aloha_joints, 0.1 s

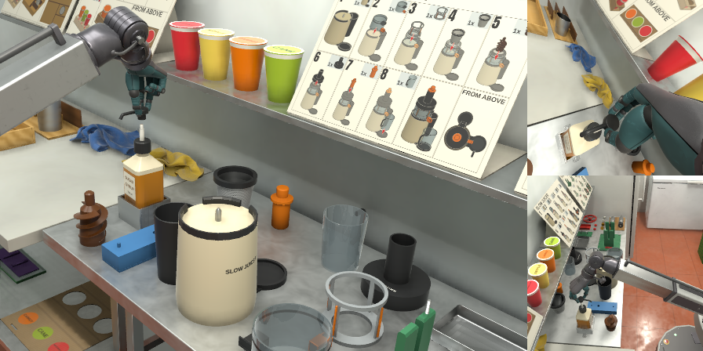R joints 14 113 265 23 -83 -36, 809 -103 280, 0 0 -100, 90 43 0, 23, tips 14 29 121, 23 67 123, 6 66 122, -8 29 64, -17 31 56. Torso joints 457. Base. Camera -112 -1040 711, 77 49 -41, 56 -83 6
[0.243, 1.975, 0.265, 0.396, -1.455, -0.628, 0.25, 0.014, 0.029, 0.121, 0.023, 0.067, 0.123, 0.006, 0.066, 0.122, -0.008, 0.029, 0.064, -0.017, 0.031, 0.056, 0.457, 0.000, 0.000, 0.000]

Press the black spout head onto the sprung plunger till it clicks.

[0.243, 1.969, 0.263, 0.396, -1.448, -0.630, 0.08, 0.016, 0.049, 0.114, 0.022, 0.055, 0.120, 0.006, 0.057, 0.118, -0.008, 0.029, 0.063, -0.016, 0.030, 0.058, 0.457, 0.000, 0.000, 0.000]
